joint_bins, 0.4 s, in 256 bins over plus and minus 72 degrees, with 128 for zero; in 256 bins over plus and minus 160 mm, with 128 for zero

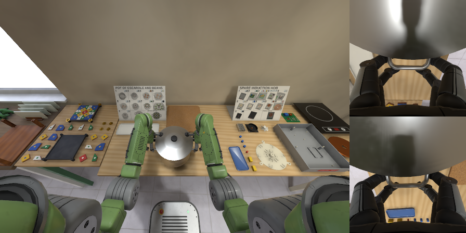R joints -7 -16 60 62 130 134 138, 479 -150 105, 0 0 -100, 100 -1 0, 62, tips 19 -44 147, 18 35 147, -18 28 145, -18 -28 146. L joints -5 -18 63 59 132 132 137, 481 160 104, 0 0 -100, -100 0 0, 58, tips 19 44 146, 18 -30 146, -18 -25 145, -18 26 145. Torso joints 841. Base. Head 0 49. Camera 112 0 824, 65 0 -76, 0 -100 0

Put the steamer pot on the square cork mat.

128 128 129 128 127 129 127 76 128 147 120 128 106 116 128 109 118 128 147 118 128 128 128 128 128 129 128 70 128 112 122 128 146 118 128 143 121 128 112 121 128 128 128 128 128 128
